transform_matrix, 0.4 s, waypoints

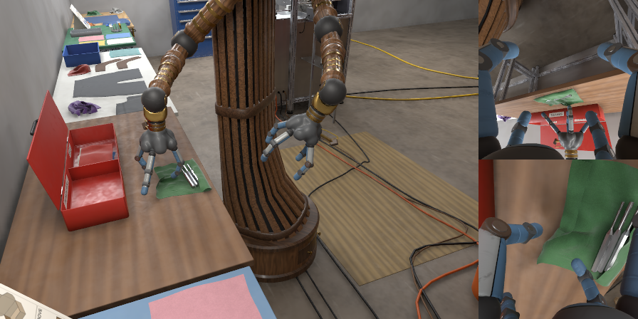R -128 -683 910, -7 -2 -100, 95 30 -8, 74, tips 0 -47 179, 145 0 158, 0 47 179, -146 0 158. L 272 -496 973, -49 -15 -86, 79 -50 -36, 160, tips 0 89 179, 90 0 179, 0 -90 179, -90 0 179. Base. Camera 654 -1505 1599, -42 75 -51, 88 47 -3
right matrix: -0.301 0.951 -0.071 -0.128 0.954 0.300 -0.025 -0.683 -0.002 -0.075 -0.997 0.910; gripper: 0.074; thumb: 0.000 -0.047 0.179; index: 0.145 0.000 0.158; middle: 0.000 0.047 0.179; ring: -0.146 0.000 0.158
left matrix: 0.371 0.789 -0.489 0.272 0.854 -0.497 -0.153 -0.496 -0.364 -0.361 -0.859 0.973; gripper: 0.160; thumb: 0.000 0.089 0.179; index: 0.090 0.000 0.179; middle: 0.000 -0.090 0.179; ring: -0.090 0.000 0.179
base: 0.000 0.000 0.000

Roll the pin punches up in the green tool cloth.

right matrix: -0.286 0.955 -0.079 -0.130 0.958 0.285 -0.029 -0.686 -0.006 -0.084 -0.996 0.907; gripper: 0.067; thumb: 0.000 -0.044 0.179; index: 0.146 0.000 0.158; middle: 0.000 0.044 0.178
left matrix: 0.370 0.790 -0.489 0.272 0.855 -0.495 -0.154 -0.496 -0.364 -0.361 -0.859 0.972; gripper: 0.159; thumb: 0.000 0.090 0.179; index: 0.090 0.000 0.178; middle: 0.000 -0.089 0.178; ring: -0.090 0.000 0.178
